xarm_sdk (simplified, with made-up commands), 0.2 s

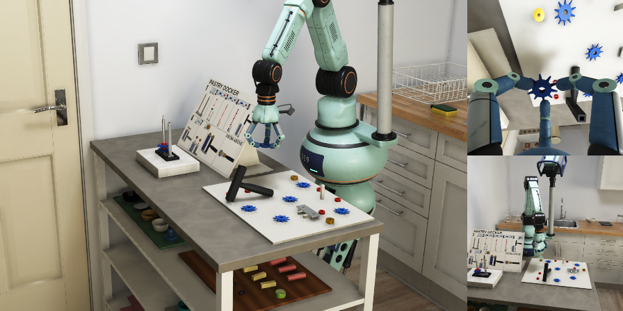R 388 159 1008, 0 0 -100, 64 77 0, 40, tips 0 -29 132, 24 14 132, -24 14 132. Base. Camera 1498 1942 1717, -46 -82 -33, -88 48 1
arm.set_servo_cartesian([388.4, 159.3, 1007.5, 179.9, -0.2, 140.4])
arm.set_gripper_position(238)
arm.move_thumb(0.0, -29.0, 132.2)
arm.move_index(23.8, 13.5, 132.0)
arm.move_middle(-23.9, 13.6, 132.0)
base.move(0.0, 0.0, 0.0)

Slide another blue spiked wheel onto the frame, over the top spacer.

arm.set_servo_cartesian([413.9, 114.4, 1018.5, 179.9, -0.2, 143.4])
arm.set_gripper_position(150)
arm.move_thumb(0.0, -23.0, 129.2)
arm.move_index(15.8, 8.6, 127.9)
arm.move_middle(-16.0, 9.6, 127.9)
